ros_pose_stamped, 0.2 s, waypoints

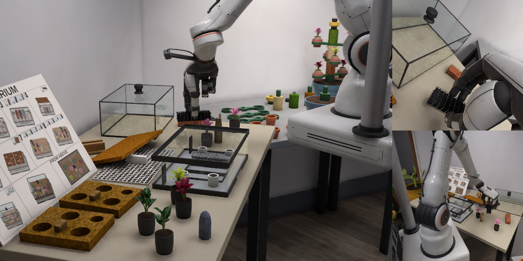R 520 238 96, 0 0 -100, 82 -57 0, 31, tips 21 39 176, 34 91 178, 9 92 177, -14 60 80, -31 60 72. Base. Camera -673 1294 526, 71 -64 -30, -67 -75 0
pose: {position: {x: 0.5196, y: 0.2385, z: 0.0960}, orientation: {x: -0.886, y: -0.464, z: -0.001, w: 0.000}}
gripper: {position: 0.0313}
thumb: {thumb_x: 0.0212, thumb_y: 0.0391, thumb_z: 0.1762}
index: {index_x: 0.0337, index_y: 0.0912, index_z: 0.1784}
middle: {middle_x: 0.0093, middle_y: 0.0922, middle_z: 0.1773}
ring: {ring_x: -0.0142, ring_y: 0.0599, ring_z: 0.0796}
little: {little_x: -0.0312, little_y: 0.0597, little_z: 0.0722}
base: {forward: 0.0000, left: 0.0000, turn_left: 0.000}

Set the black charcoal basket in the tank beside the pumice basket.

pose: {position: {x: 0.5007, y: 0.2516, z: 0.1341}, orientation: {x: -0.894, y: -0.449, z: -0.002, w: -0.004}}
gripper: {position: 0.0163}
thumb: {thumb_x: 0.0221, thumb_y: 0.0517, thumb_z: 0.1735}
index: {index_x: 0.0327, index_y: 0.0842, index_z: 0.1768}
middle: {middle_x: 0.0091, middle_y: 0.0874, middle_z: 0.1756}
ring: {ring_x: -0.0143, ring_y: 0.0605, ring_z: 0.0790}
little: {little_x: -0.0307, little_y: 0.0597, little_z: 0.0721}
base: {forward: -0.0002, left: 0.0000, turn_left: 0.000}
